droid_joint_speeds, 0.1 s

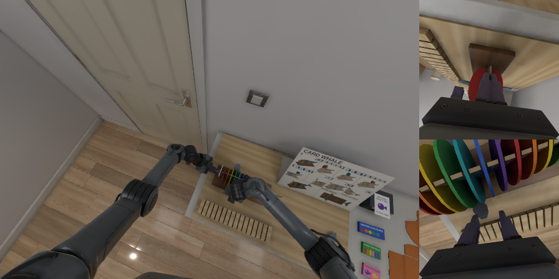R joints 12 22 -52 85 -58 -62 -51, 305 -100 123, 0 1 -100, -37 -93 -1, 44. L joints 28 -1 -11 27 -60 -38 -47, 421 6 112, -16 -62 -77, 97 -25 0, 4. Torso joints 772. Base. Camera 218 8 1041, 39 5 -92, 13 -99 0

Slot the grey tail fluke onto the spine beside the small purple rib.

[-0.39, 0.48, 0.32, 0.43, 0.09, 0.09, 0.49, 0.53, 0.00, 0.00, 0.00, 0.00, 0.00, 0.00, 0.00, 1.00, 0.000, 0.000, 0.000, 0.00]
